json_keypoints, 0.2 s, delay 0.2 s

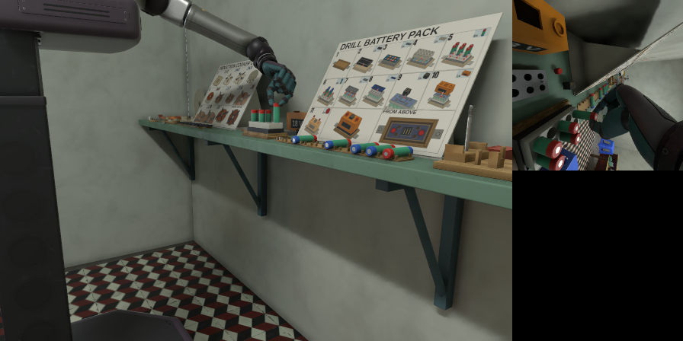R 527 -23 900, -52 -36 -77, 52 -85 5, 5, tips 15 32 124, 16 60 125, 7 45 63, -10 43 56, -22 42 51. Base. Camera -60 -867 907, 51 84 -19, 85 -52 0
{"arm": {"points": [590.1, 20.4, 993.1, 520.8, -12.3, 899.8, 533.9, -33.7, 901.0], "thumb": [15.5, 32.0, 123.9], "index": [15.6, 59.7, 125.0], "middle": [6.9, 44.7, 62.7], "ring": [-10.3, 43.1, 56.3], "little": [-21.9, 42.0, 51.0]}, "base": [0.0, 0.0, 0.000]}

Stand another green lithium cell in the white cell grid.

{"arm": {"points": [590.3, 20.3, 974.3, 522.4, -14.6, 881.2, 532.9, -31.7, 882.1], "thumb": [15.5, 36.0, 122.9], "index": [15.6, 55.7, 124.0], "middle": [6.8, 44.8, 63.3], "ring": [-10.4, 43.4, 56.1], "little": [-21.5, 42.0, 51.0]}}
